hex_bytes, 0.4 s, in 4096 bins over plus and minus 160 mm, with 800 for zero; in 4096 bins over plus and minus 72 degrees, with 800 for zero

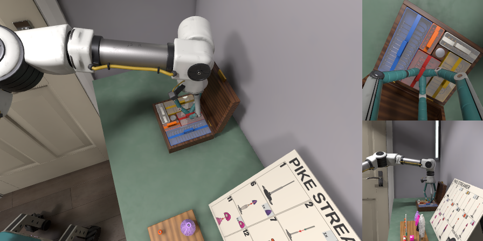R 36 598 407, 0 100 0, -35 0 94, 3, tips 0 -13 199, 5 2 198, -4 2 198. Base. Camera 645, 1 85 53, 100 -1 0

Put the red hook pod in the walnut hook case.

7F680A7FB800800800F388007268478A588D8487448AC863800800800
